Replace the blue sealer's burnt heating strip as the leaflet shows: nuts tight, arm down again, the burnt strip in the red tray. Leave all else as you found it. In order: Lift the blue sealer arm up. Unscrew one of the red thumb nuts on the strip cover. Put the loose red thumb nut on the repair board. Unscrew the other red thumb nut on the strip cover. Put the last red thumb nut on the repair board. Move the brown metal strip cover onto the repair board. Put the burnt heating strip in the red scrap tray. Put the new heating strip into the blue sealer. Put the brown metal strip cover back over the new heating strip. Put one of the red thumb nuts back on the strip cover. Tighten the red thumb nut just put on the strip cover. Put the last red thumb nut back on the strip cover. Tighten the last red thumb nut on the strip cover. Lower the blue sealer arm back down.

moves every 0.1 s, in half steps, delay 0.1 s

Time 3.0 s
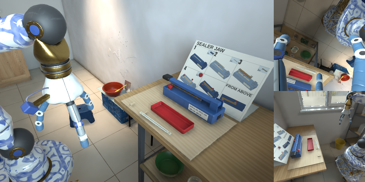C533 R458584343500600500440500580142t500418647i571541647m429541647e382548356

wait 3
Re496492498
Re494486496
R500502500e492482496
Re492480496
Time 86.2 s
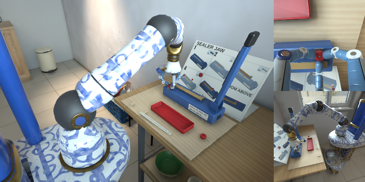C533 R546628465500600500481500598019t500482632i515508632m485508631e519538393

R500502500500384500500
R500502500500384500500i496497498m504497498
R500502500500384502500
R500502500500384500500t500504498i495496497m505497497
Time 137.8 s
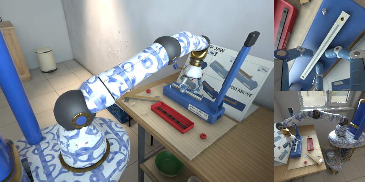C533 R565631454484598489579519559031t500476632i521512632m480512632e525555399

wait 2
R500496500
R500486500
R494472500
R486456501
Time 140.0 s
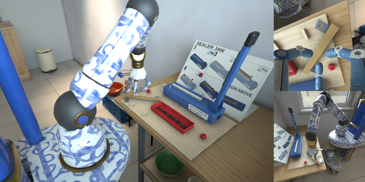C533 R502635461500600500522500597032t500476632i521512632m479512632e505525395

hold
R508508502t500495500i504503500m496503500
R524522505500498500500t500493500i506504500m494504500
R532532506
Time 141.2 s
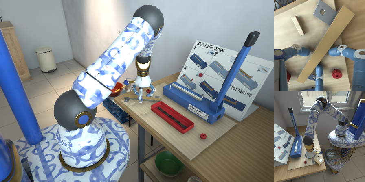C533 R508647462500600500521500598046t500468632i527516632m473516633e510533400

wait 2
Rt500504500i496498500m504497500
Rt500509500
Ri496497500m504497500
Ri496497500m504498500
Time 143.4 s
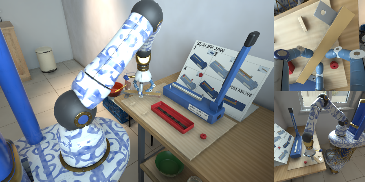C533 R508637462500600500522500598030t500476632i519512632m481512631e508528397

R562432472500540500500
R584444467498550502500
R592456470498552500500
R601470484500546500500
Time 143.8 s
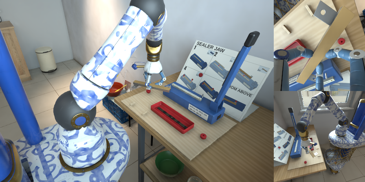C533 R523623456500600500549500587030t500476632i519512632m481512631e508522387

R606480500500538500500i498498499
R609492511498530500500
R607500519500526498500
R604506524500522498500
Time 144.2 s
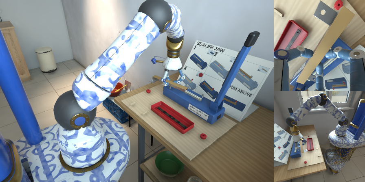C533 R546620457499600500571501570029t500476632i519512632m481512631e514527387

R596510524500520498500
R571522520500514498500
R543528513500508498500
R518520507
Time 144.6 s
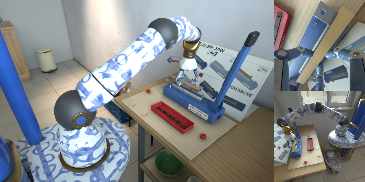C533 R564623461498600499580502560029t500476632i519512632m481512631e520541394

hold
hold
hold
R501500484502500500500
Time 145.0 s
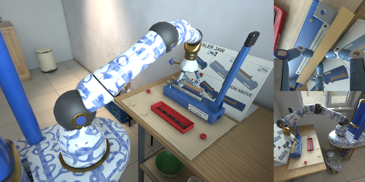C533 R565625461499600500580501560029t500476632i519512632m481512631e521544396

R502502468e510480465
R502504468502500500500
R501506478502500502500
R499510488
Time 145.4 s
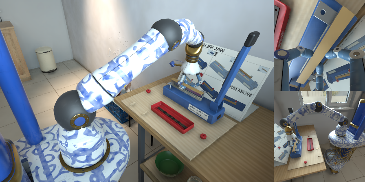C533 R565626456499600501580500560029t500476632i519512632m481512631e522541391

R500512496
R500516500
R500518500
R500522500
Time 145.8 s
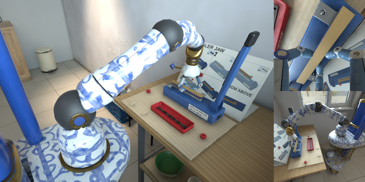C533 R565629455499600501580500560029t500476632i519512632m481512631e523541390

R500520500
R500512500
hold
hold
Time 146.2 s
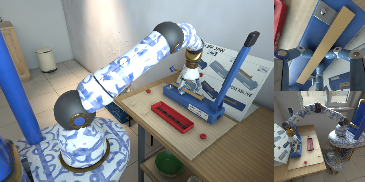C533 R565632455499600501580500560029t500476632i518512631m481512631e524542390

Rt500501500i500499499m500499500
Rt500500501i500500501m500500501
Rt500499500i501500500m499500500
Rt500498500i502501500m498501500
Rt500497500i503501500m497501500
Rt500498500
hold
Ri502500500m499500500
Ri502500501m499500501
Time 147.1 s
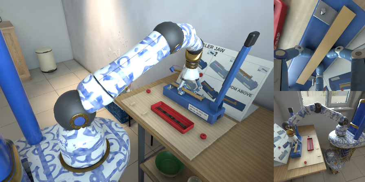C533 R565632455499600501580500560036t500473632i522513632m478513632e524543390

Rm498500501
R500494500
R500482500
R498468494500498500500
R491454485500494500500
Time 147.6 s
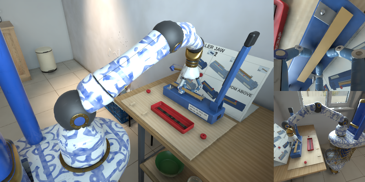C533 R565630455499600501580500560038t500473632i523513633m477513633e524542390

R482448465500474500500
R470452442500444498500
R465462422500426498500
R468474410498420500500e489448417
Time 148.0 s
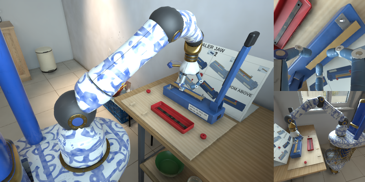C533 R560619443500600501554499584038t500473632i523513633m477513633e519528377

R482488405498428500500
R500506404498446502500
R514522405498462502500
R524532406498468502500
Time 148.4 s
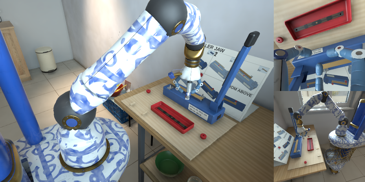C533 R558619425500600501517499599038t500473632i523513633m477513633e518522365

R529536410498470502500
R531538412500472500500
R533538412500474500500e515516443
R531536414500474500500e517520443
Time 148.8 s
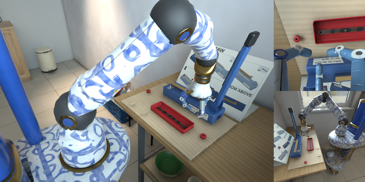C533 R565627405500600500495500600038t500473632i523513633m477513633e520522352

R527534422500476500500
R522526439500480500500
R516516461498488498500
R507508484
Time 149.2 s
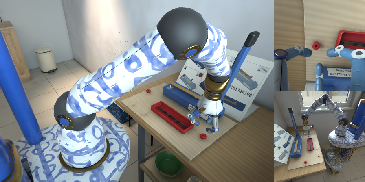C533 R570633390499600501478499598038t500473632i523513633m477513633e523526341

hold
R500498500500500500500
hold
hold
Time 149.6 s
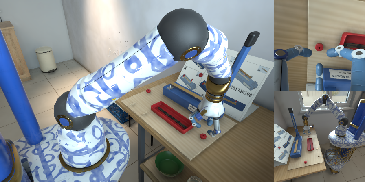C533 R570634389500600500477500597038t500473632i523513633m477513633e523526341

R498522500
R498540500
R500542500
R500532500
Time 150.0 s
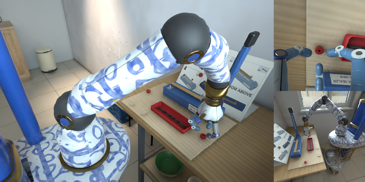C533 R570639389500600500477500597038t500473632i523513633m477513633e524528341

R500526500
R500522498
R498514500
hold
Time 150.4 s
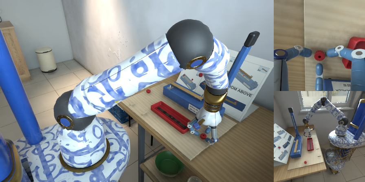C533 R570645388500600500477500597038t500473632i523513633m477513633e527532342

hold
hold
Rt500506500i495497500m505497500
Rt500512500i490495500m510494500
Rt500502499i498499499m502499499
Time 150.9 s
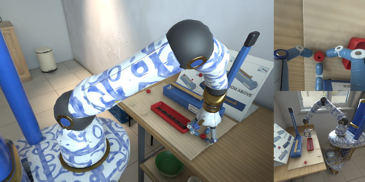C533 R570645389500600500477500597032t500476633i521512633m479512633e527532342

Rt500503498i495497497m505497497
Rt500501500i496498500m504498500
Ri497498501m503498501
Rt500503501i502501501m498501501
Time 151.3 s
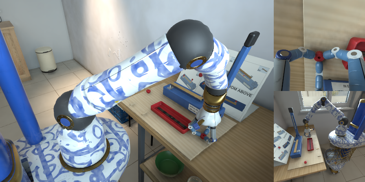C533 R570645389500600500477500597020t500481632i515509632m484509632e527532342

Rt500500499i498499498m502499498
Rt500501498i495498497m505498497
hold
Rt500502499
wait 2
Ri496498498
R500490500
R502472500
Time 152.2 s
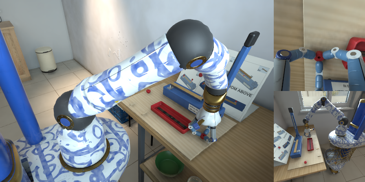C533 R570645389500600500477500597019t500482631i515509632m485509631e527532342

R500468500t500502499m504498498
R500482500t500503499i495497498m505497498
Ri495497497m505497497
Rt500504498i494497496m506497496
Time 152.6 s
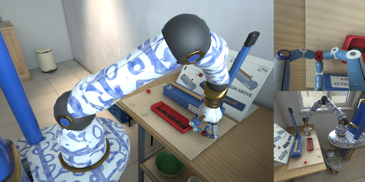C533 R570640389500600500477500597018t500482632i515508632m485508632e525529342

Ri493496496m507496496
R498486504t500505497i492496495m508496495
R496458508t500506497
R492442529500492500500e484480501
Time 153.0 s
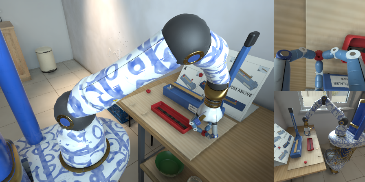C533 R570639389500600500477500597018t500482632i514508632m485508632e524528342

R485442557500478500500
R481450577500468502500
R475454586500466502500
R477458588500466500500
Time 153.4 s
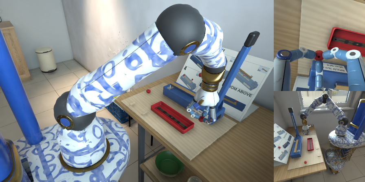C533 R567627400500600500464500593018t500482632i514508632m485508632e522525345

R482458591500466500500
R494464591500466500500
R510472592502464500500
R529486588502462500500
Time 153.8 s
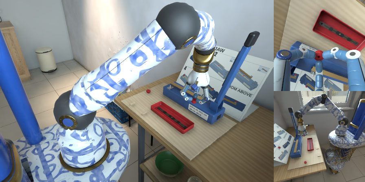C533 R564618419500600499441500581018t500482632i514508632m485508632e523526356

R549498583500464500500
R563508574500466498500
R568516566502466498500
R559522552502472498500
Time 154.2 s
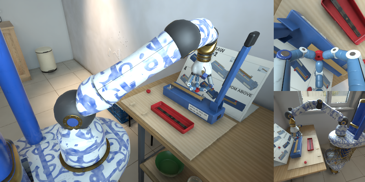C533 R573617437499600499421500562018t500482632i514508632m485508632e530539371

R540530536502484498500
R523526517
hold
hold
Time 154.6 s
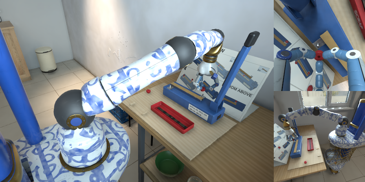C533 R582622446499600500414499550018t500482632i514508632m485508632e532552383

R500500500
R500500500500500498500
hold
hold
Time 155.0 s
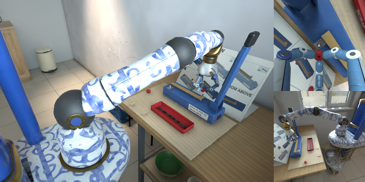C533 R583622446500600500414500550018t500482632i514508632m485508632e532552383

R501502490e505502488
R501504482
R501508482
R499508490
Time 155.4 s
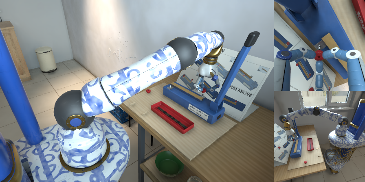C533 R583623444500600500414500550018t500482632i514508632m485508632e533551380

R500512496
R500510498
R500506500
R500502500
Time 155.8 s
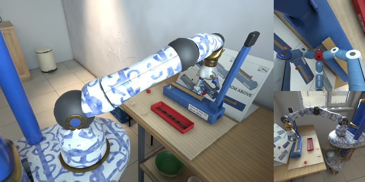C533 R583625443500600500414500550018t500482632i514508632m485508632e533551379

hold
hold
R500510500t500507495i491494493m510494493
R500518500500508500500t500509494i488493491m512493491
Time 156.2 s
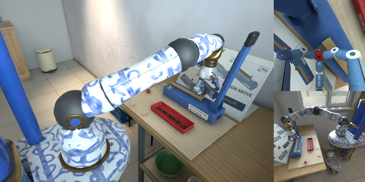C533 R583626443500600500414500550018t500482632i514508632m485508632e533552379

R500512500500546500500
R500502500500586500500
R500502500500606500500
R500502500500610500500e496492508
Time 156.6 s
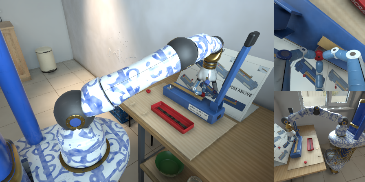C533 R583628443500600500443500582018t500482632i514509632m485509632e533551380

R500502500500610502500
R500502500500610502500
R500502500498610500500
R500502500498610500500
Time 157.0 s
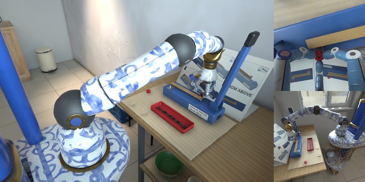C533 R583628443500600500522500597018t500482632i514509632m485509632e531549382

R500502500500610500500e494494506
R500502500500610500500
R500502500500610500500
R500502500500610500500
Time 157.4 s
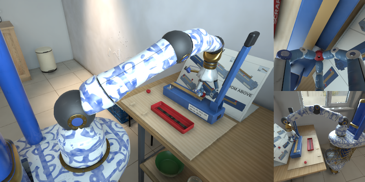C533 R583628443500600500587500549018t500482632i514509632m485508632e530547384

R500502500500610500500
R500502500500610500500
R500502500500610500500e493494510
R500502500498610500500
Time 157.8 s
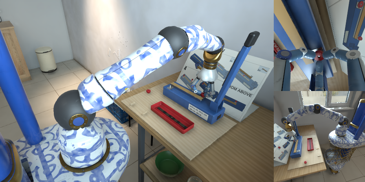C533 R583628443500600500595500469018t500482632i514509632m485508632e527545387

R500502500498610500500
R500502502500610500500
R500502502500610500500
R500502502500610500500e491496513
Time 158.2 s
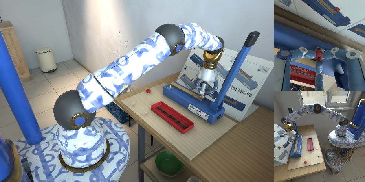C533 R583628443500600500541500409018t500482632i514509632m485508632e525544390

R500502502498610500500
R500500502498602500500
R502500502500566500500
hold
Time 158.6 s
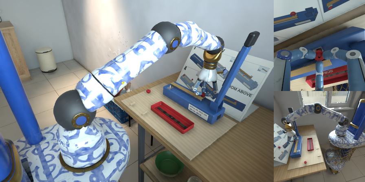C533 R583628443500600500466500406018t500482632i514509632m485509632e522543393

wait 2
Rt500504497i494496496m507496495
Rt500499500i499500500m501500500
Ri501500500m499500500
Rt500498500i502501500m499501500
Rt500497500i503501500m498501500
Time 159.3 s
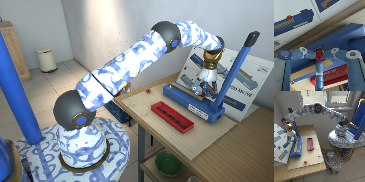C533 R583628443500600500462500407019t500482632i514509632m485509632e522543394

Rt500497500i503502500m497501500
Rm497501500
Ri502501500m498501500
hold
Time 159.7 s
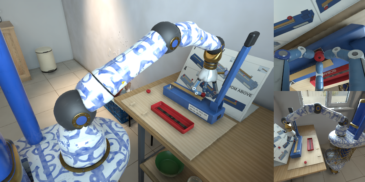C533 R583628443500600500463500407026t500478632i517511632m482510632e522543394

Rt500499501i502500501
R498500500500476500500
R498500500500432500500
R500498500500400500500
R502498500500390500500e515508481
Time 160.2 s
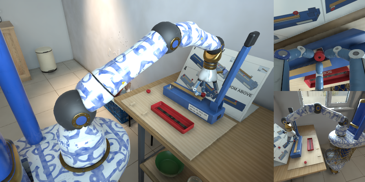C533 R583628443500600500486500401028t500477633i519511633m481511632e523543393

R500500498500390500500
R500500498502392500500
R500500500502390500500
R500500500500390500500
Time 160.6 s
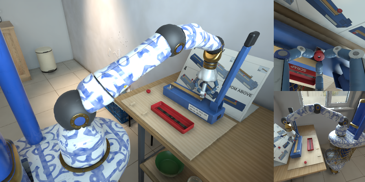C533 R583628443500600500571500429028t500477633i519511633m481511632e526544389

R500500500500390500500
R500498500500390500500
R500498500500390500500e513510483
R500500500502390500500
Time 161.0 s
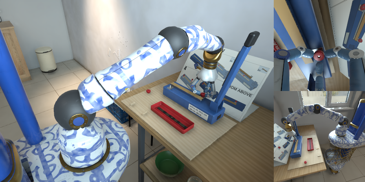C533 R583628443500600500600500494028t500477633i519511633m481511632e527545387

R500502500502390502500
R500500500500390500500
R500500500500390500500
R500500498500390500500
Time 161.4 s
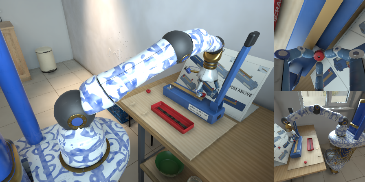C533 R583628443500600500572500570028t500477633i519511633m481511632e530547384

R500502500500390500500
R500502502500390500500e509516487
R500500500500390500500
R500500500500392500500
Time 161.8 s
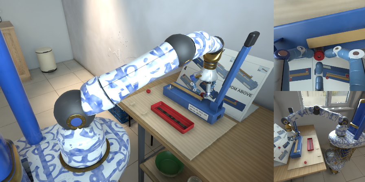C533 R583628443500600500496500600028t500477633i519511633m481511632e532550382

R500500500502390500500
R500502500502390500500
R500502500500414500500
R500500500500458500500
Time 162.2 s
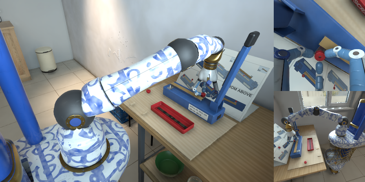C533 R583628443499600500419499559028t500477633i519511633m481511632e534553380

R500500500
hold
hold
Rt500506500i495498500m504498500
